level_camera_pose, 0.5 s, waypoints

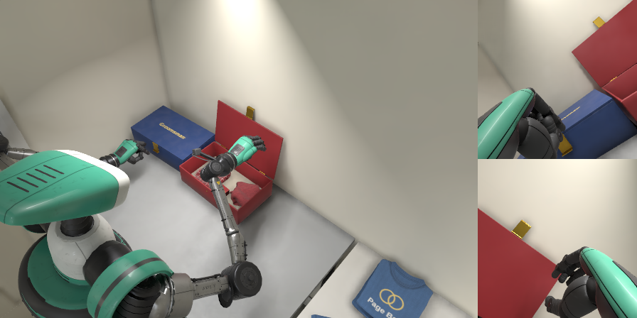R 37 920 911, 45 75 49, 50 -67 55, 30, tips 15 24 124, 21 69 125, 4 69 125, -12 70 121, -28 72 110. L -384 1068 1049, 48 69 54, -46 72 -51, 0, tips 21 -44 80, 18 -47 124, 6 -43 74, -10 -40 66, -22 -39 60. Base. Camera 1205, -1 73 69, 100 1 0
R509730478545575549550433555030t500500500i500500500m500500500r500500500l500500500 L404767512548569554454572449000t500500500i500500500m500500500r500500500l500500500 B500500500

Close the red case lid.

R508728494550567554546426550030r500501500l500499500 L407764507548570553453572449000
